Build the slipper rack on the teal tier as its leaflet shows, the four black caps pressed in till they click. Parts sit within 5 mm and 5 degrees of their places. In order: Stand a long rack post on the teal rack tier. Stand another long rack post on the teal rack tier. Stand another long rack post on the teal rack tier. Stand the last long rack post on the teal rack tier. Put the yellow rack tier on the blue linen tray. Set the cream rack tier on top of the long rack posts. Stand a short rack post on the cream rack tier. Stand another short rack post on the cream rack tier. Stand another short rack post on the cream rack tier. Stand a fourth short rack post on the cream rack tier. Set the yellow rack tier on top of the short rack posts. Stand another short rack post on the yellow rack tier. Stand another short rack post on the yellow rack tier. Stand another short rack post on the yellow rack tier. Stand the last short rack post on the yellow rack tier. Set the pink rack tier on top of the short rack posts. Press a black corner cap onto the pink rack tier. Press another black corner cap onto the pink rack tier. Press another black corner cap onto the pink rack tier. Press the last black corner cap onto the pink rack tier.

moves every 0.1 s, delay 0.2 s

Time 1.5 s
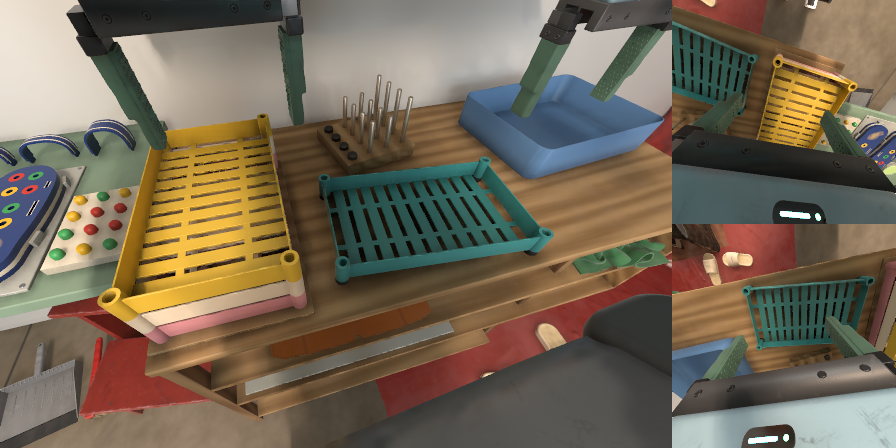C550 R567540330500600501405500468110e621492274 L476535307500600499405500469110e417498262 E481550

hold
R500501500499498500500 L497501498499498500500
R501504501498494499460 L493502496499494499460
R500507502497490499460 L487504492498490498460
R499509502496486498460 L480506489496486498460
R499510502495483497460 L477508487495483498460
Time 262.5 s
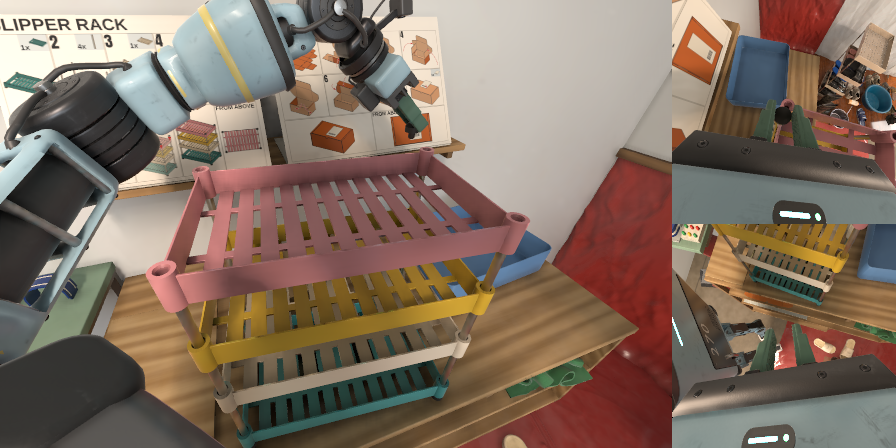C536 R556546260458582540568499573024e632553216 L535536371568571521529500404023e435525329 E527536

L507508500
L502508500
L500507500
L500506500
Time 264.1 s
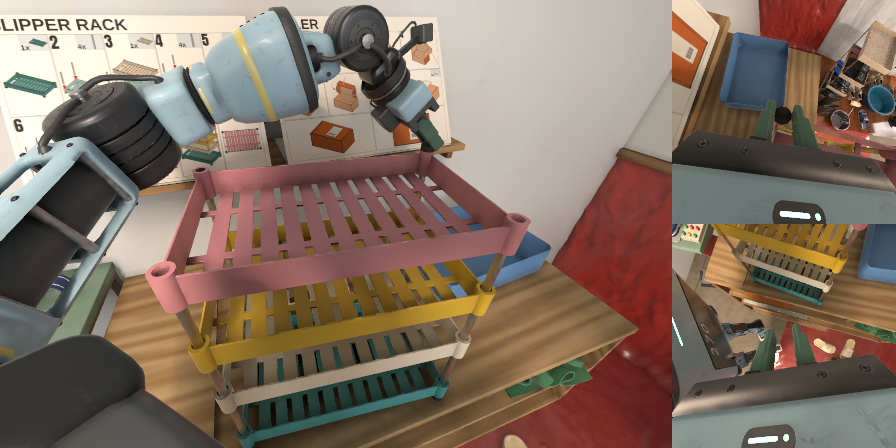C536 R556546260458582540568499573024e632554216 L543544370567571522530500405023e439528330 E527536

L501516501
L501519501
L500521502
L500522502
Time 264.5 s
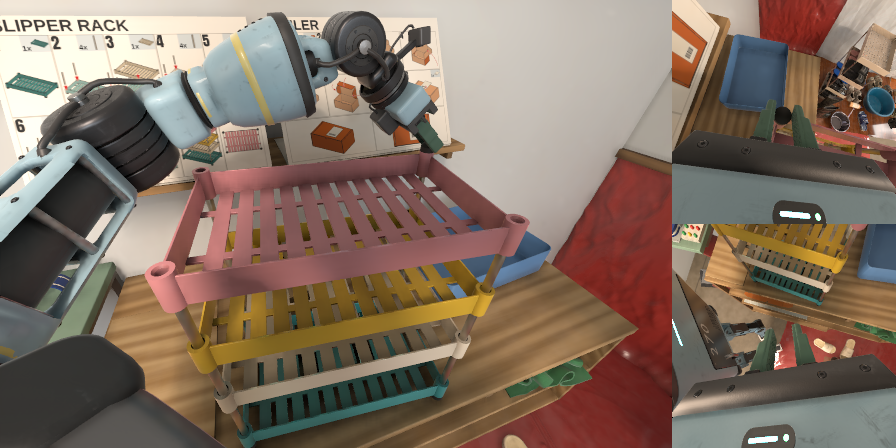C536 R556546260458582540568499573024e632554216 L543544370568570522530501405023e438528330 E527536

L501523502
L501522502
hold
hold
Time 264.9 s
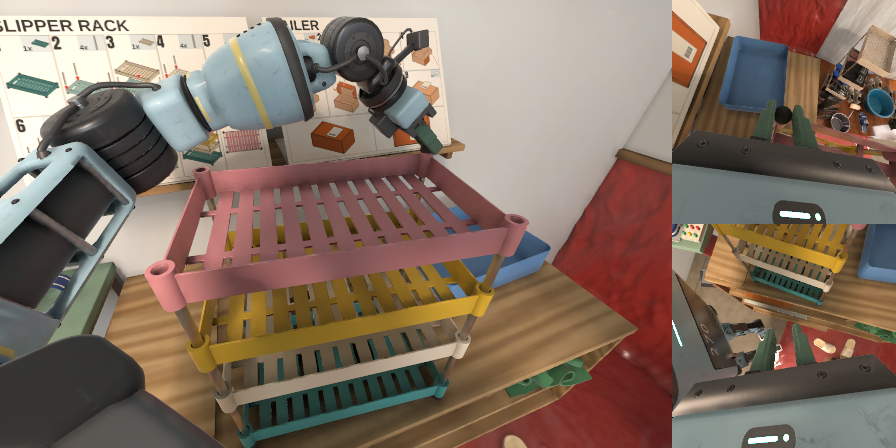C536 R556546260458582540568499573024e632554216 L543545370569569523530501405023e437529331 E527536

L501520502497500504512
L501514502498500503500
L501499502500500501500
L496486499500500500500
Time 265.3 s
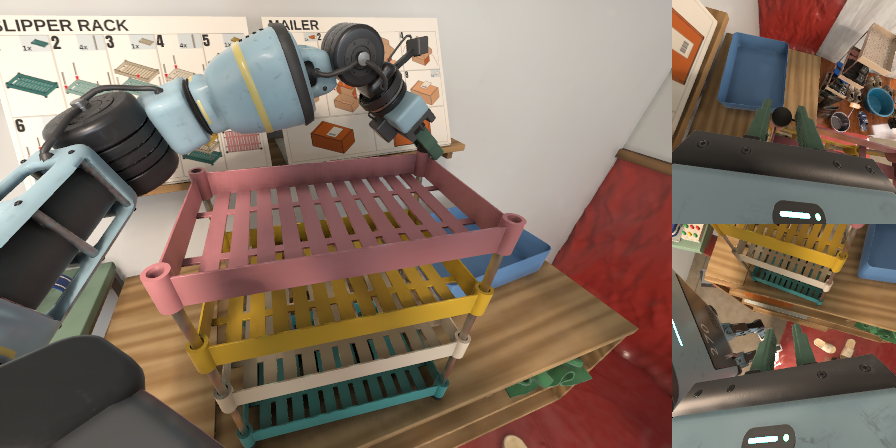C536 R556546260458582540568499573024e632554216 L543548370568570521530500405035e437530330 E527536

L490478496
L483480497
L476486499
L464492501
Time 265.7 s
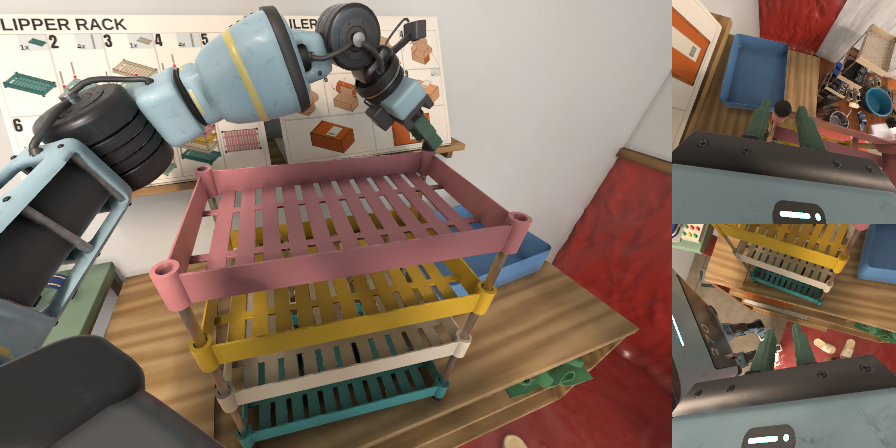C536 R556546260458582540568499573024e632553216 L541541370568570522530500405035e437528330 E527536

L452497502
L446502502
L445505502
L448507503499500501500e458508487
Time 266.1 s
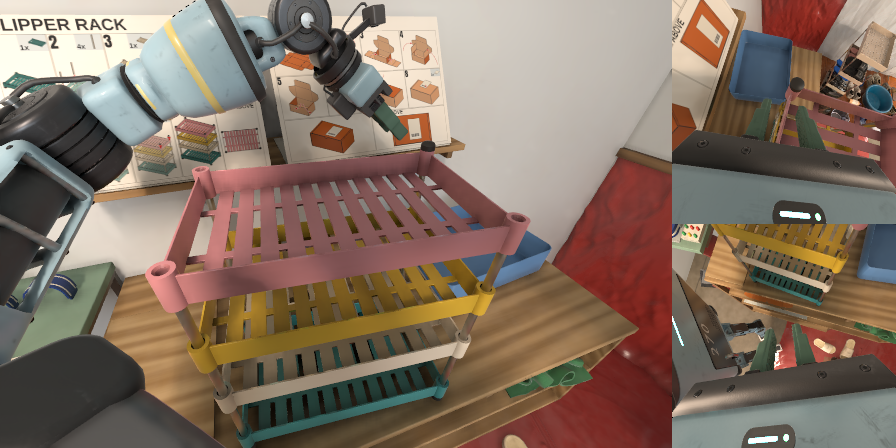C536 R556546260458582540568499573024e632553216 L523539370568570522530500405035e424528328 E527536

L449508503499499501500
L452507502
L453508502
L455508503500500500500
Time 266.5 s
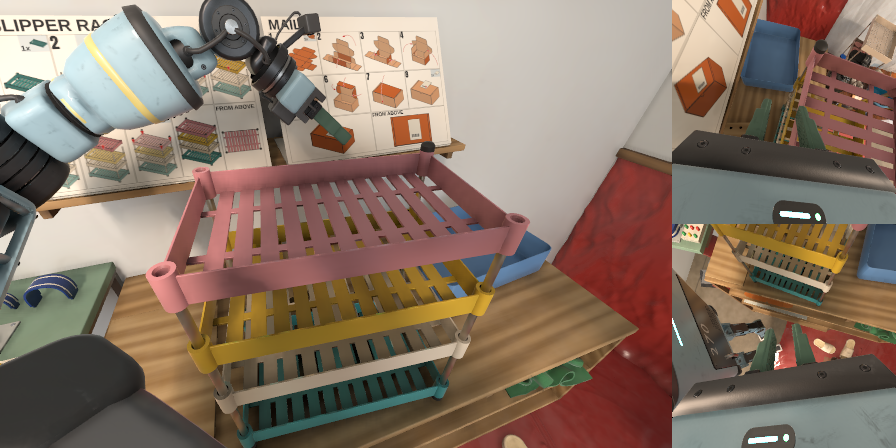C536 R556546260458582540568499573024e632554216 L501541371568570522531499405035e405532323 E527536

L454509503
L453510502500499500500
L452510501
L452512499
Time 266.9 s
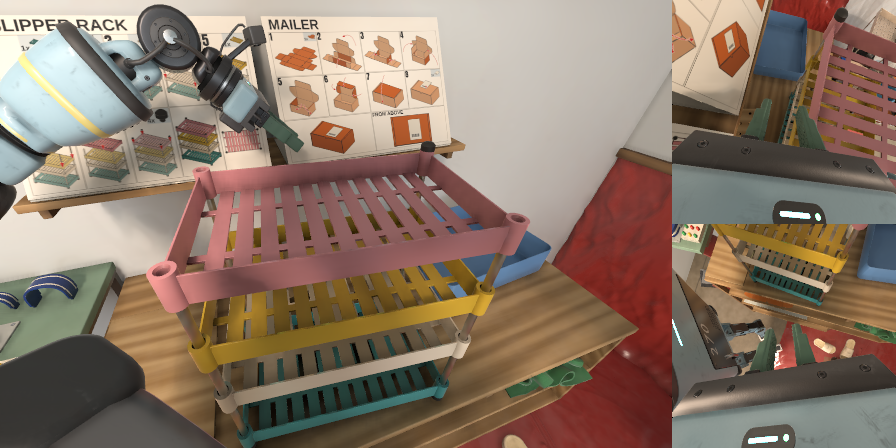C536 R556546260458582540568499573024e632554216 L481545372568570522532499405035e392538316 E527536

L451515497500499500500
L454518494
L459520491500498500500
L465524488499498501500
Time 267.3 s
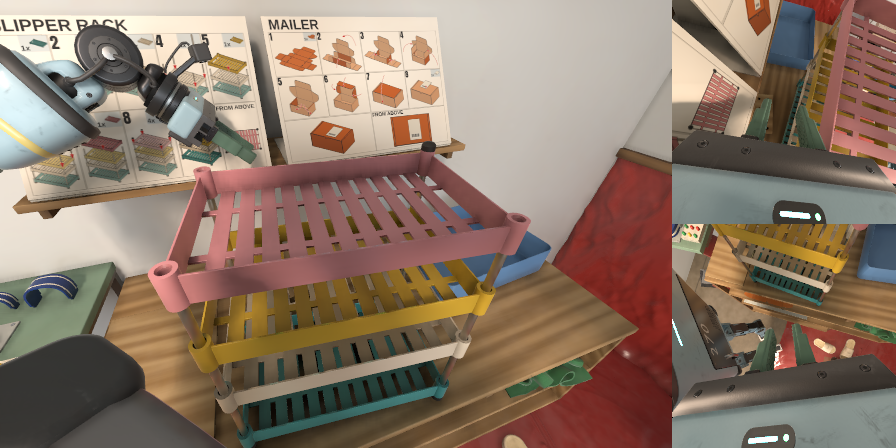C536 R556546260458582540568499573024e632554216 L460550371568570524533500406035e379542306 E527536

L469527485499498501500
L474530482499498501500
L477533480500498501500
L481537480500498502500e484509470
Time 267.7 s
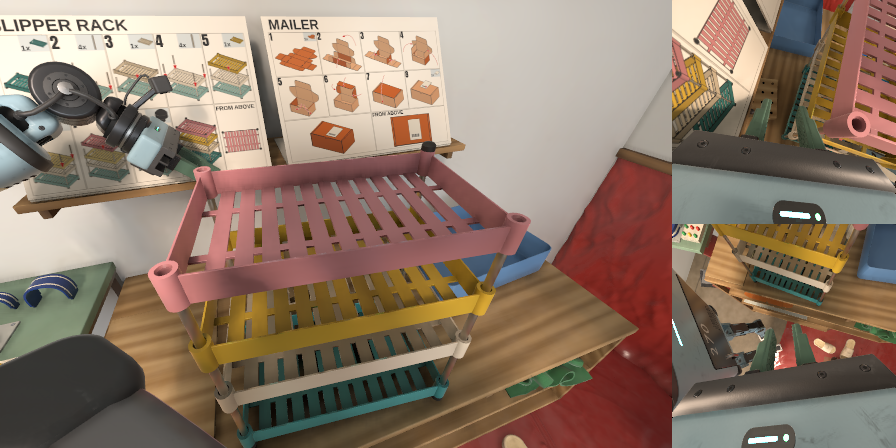C536 R556546260458582540568499573024e632554216 L445561366567570525536499407035e369546293 E527536

L486539482499498502500
L491540486499498501500
L495542490499498501500
L499543496499498501500
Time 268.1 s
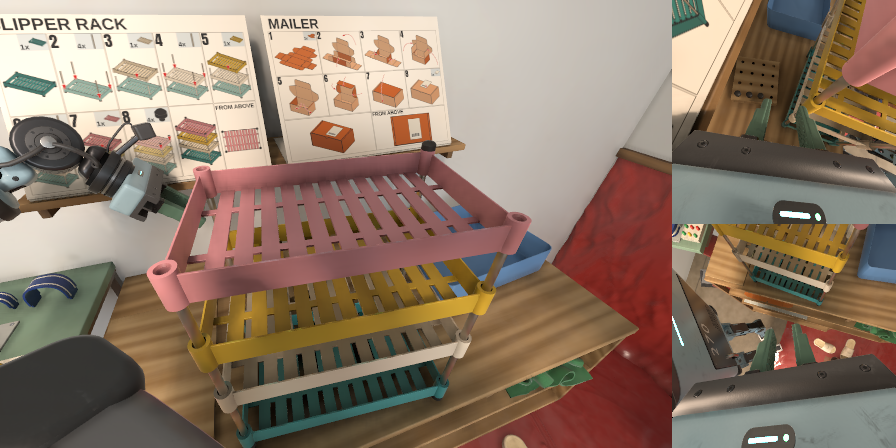C536 R556546260458582540568499573024e632553216 L438577357564572527539499408035e362549280 E527536

L502542503500498501500
L506540511500499501500
L509539517
L510535520500499501500
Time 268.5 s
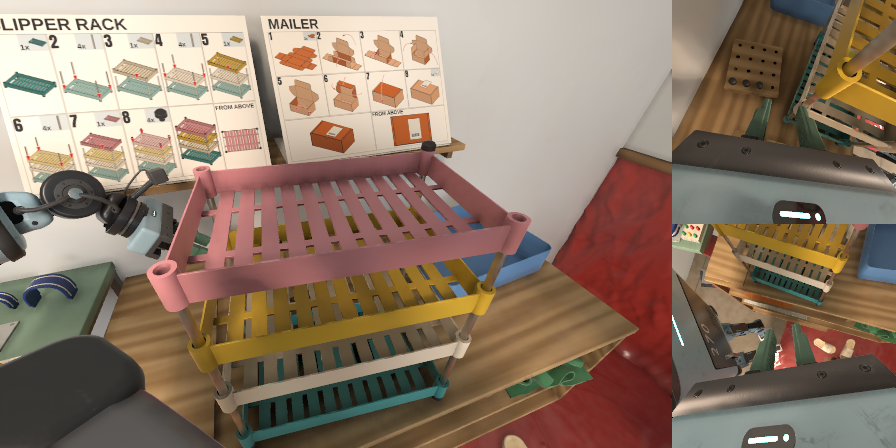C536 R556546260458582540568499573024e632553216 L438595357563573528542499409035e361549276 E527536

L510532521
L511529521
L511527522
L511526522
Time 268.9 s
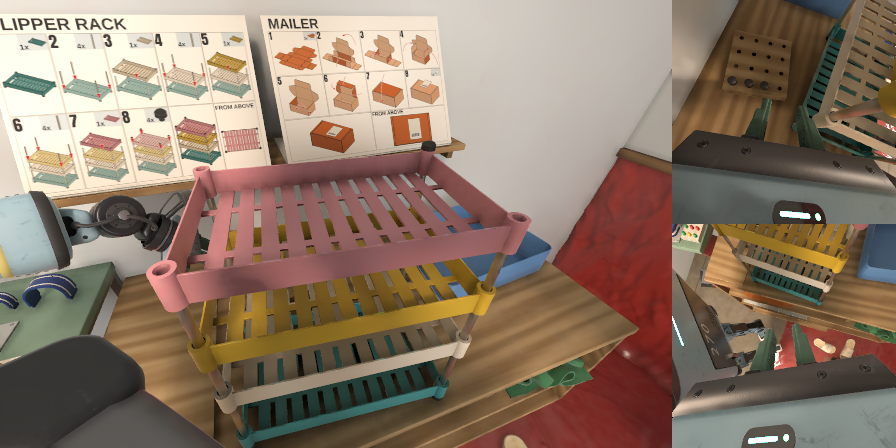C536 R556546260458582540568499573024e632553216 L442610365562573528542500409035e366550287 E527536

L512526522
L513525522500500500500e520504527
L512526521
L512526521
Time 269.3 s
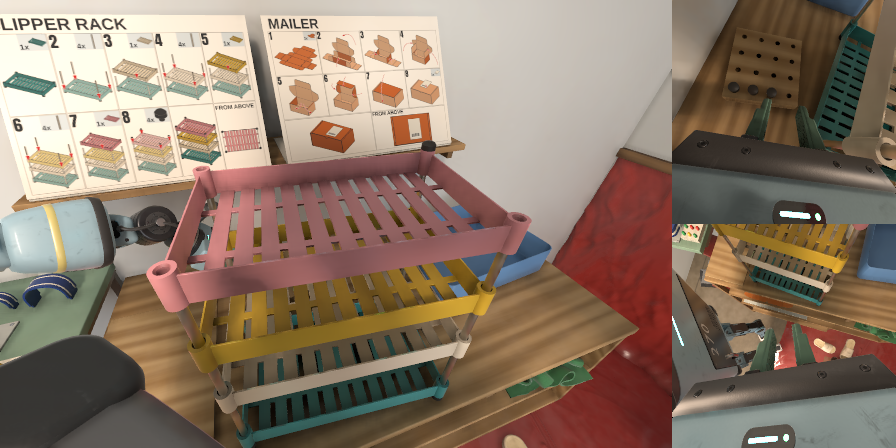C536 R556546260458582540568499573024e632553216 L447621375562573528542499409035e373552298 E527536

L513529517
L512524514
L509519509
L505511504
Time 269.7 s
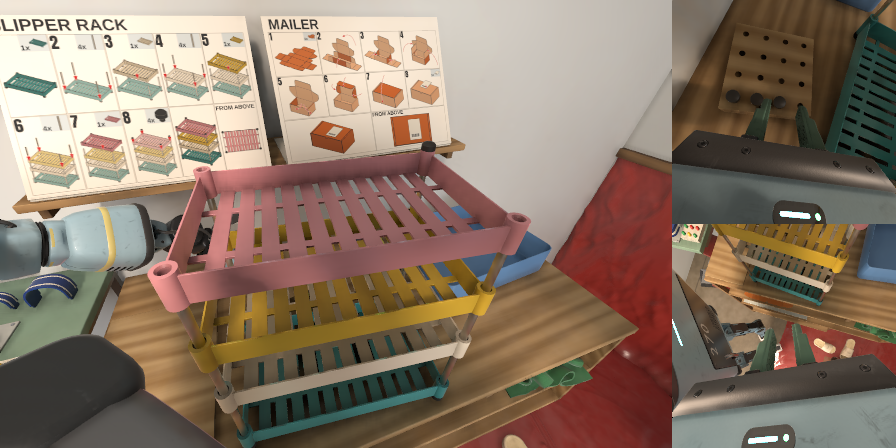C536 R556546260458582540568499573024e632554216 L453633383562573528542499409035e382556309 E527536

hold
hold
hold
hold
hold
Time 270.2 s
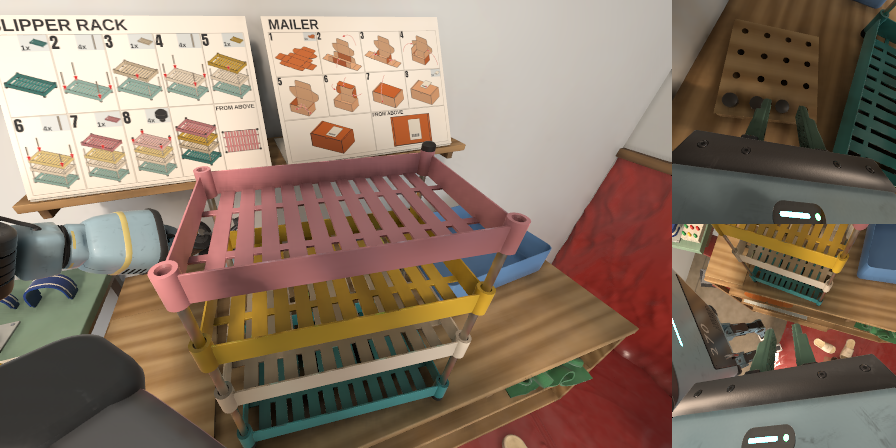C536 R556546260458582540568499573024e632554216 L455637385562573528542500409035e386559312 E527536

hold
L502507500501500499500
L506514501
L509519502501500499500
L511519505
L510519504
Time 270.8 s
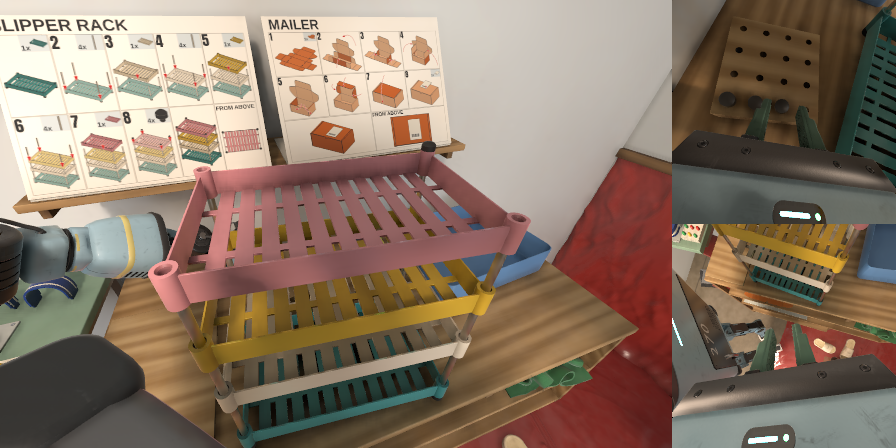C536 R556546260458582540568499573024e632554216 L456640385562573529542500409035e387561313 E527536

L509515504
L504509502
L501502501500500500500
hold
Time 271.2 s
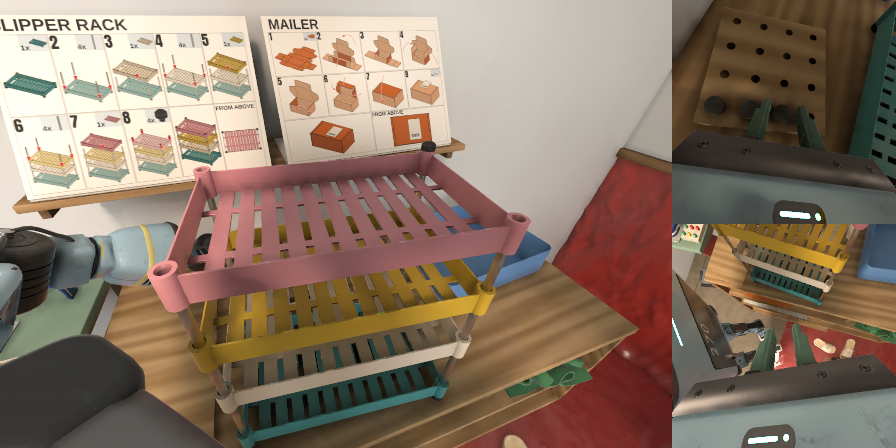C536 R556546260458582540568499573024e632554216 L460647387563572529542500409035e392566315 E527536

L500500500500500500465
hold
hold
hold
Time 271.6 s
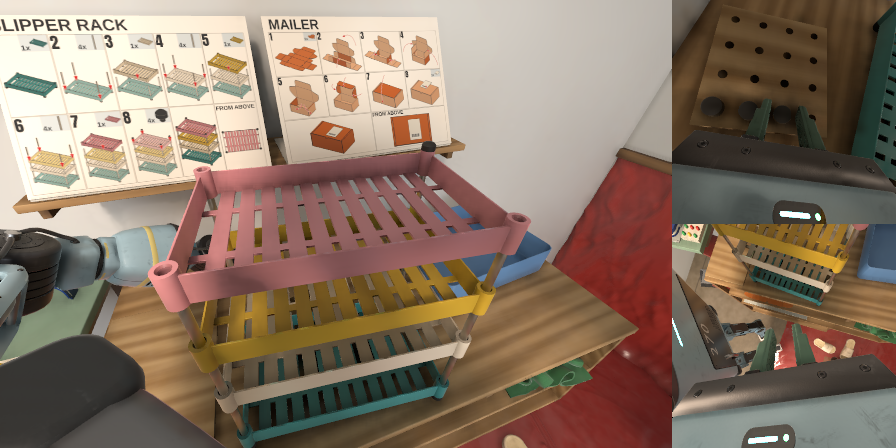C536 R556546260458582540568499573024e632554216 L460648387563572529542500409035e393567315 E527536

hold
hold
L500492500
L499483499
L493478496499500501500
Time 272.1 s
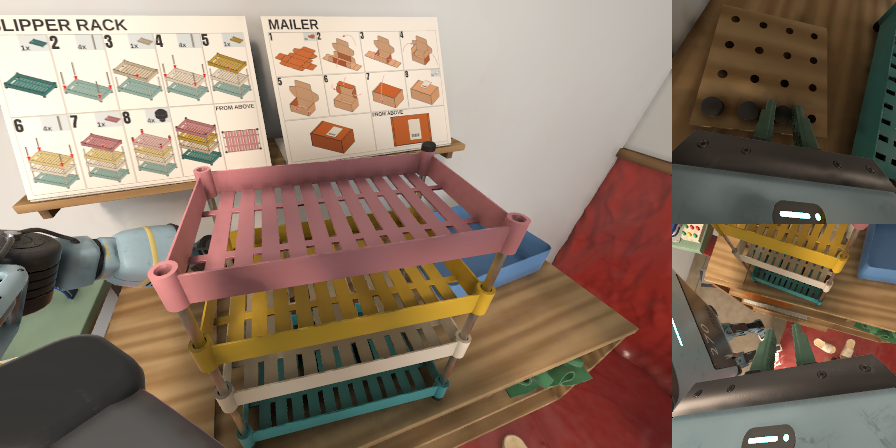C536 R556546260458582540568499573024e632554216 L460648387563572529542500409023e393567315 E527536

L485478490
L478478485499499502500
L475479481499499503500
L476479480498499503500
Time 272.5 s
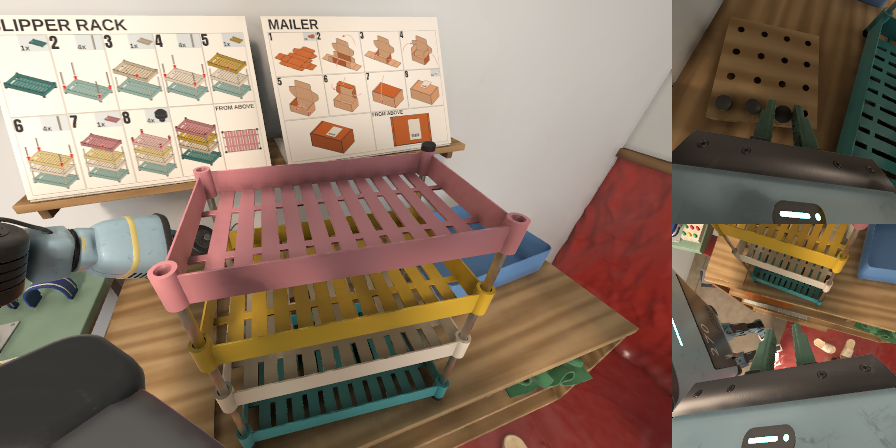C536 R556546260458582540568499573024e632554216 L456639384562573529543500410023e388561313 E527536

L477479481498499502500
L479477481499499502500
L480475480
L482473480499500501500
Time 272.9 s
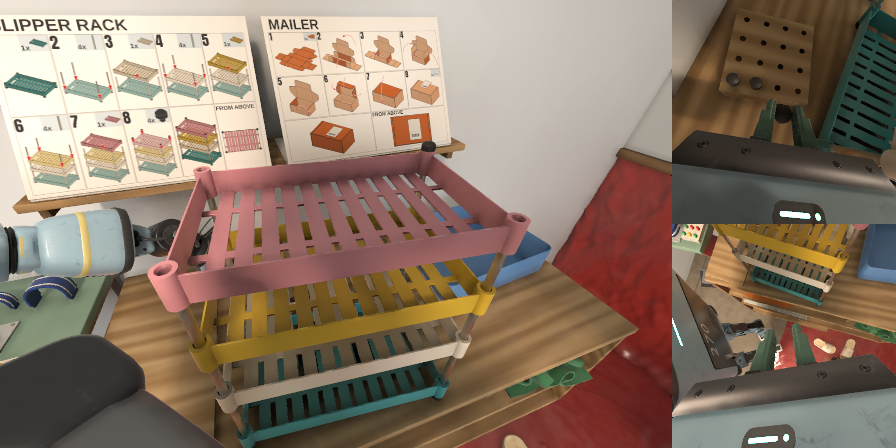C536 R556546260458582540568499573024e632554216 L446630376558576529545500410023e377554304 E527536

L484472481
L486470481499501501500
L488469481
L491468482e487500476
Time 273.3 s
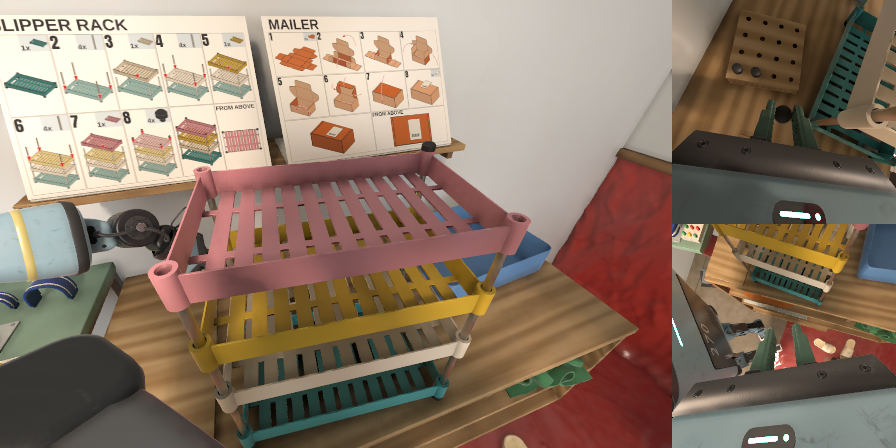C536 R556546260458582540568499573024e632554216 L438618367557577528545500411023e368551292 E527536

L493467482500501500500e489503478
L494464482
L496462483500502500500
L498463482499502500500
